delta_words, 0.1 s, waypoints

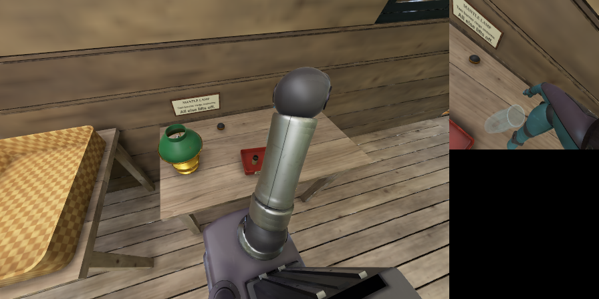R 296 493 637, 0 100 0, -29 0 96, 96, tips 15 -12 123, 24 101 126, 6 105 126, -10 40 66, -21 39 59. Base. Head -17 52. Camera 729, 0 79 62, 100 0 0

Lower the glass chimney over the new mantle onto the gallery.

R left 1 down 32 near 2 close 22t500515502i500491500m500487499r500500500l500500500 B500500500 E500500
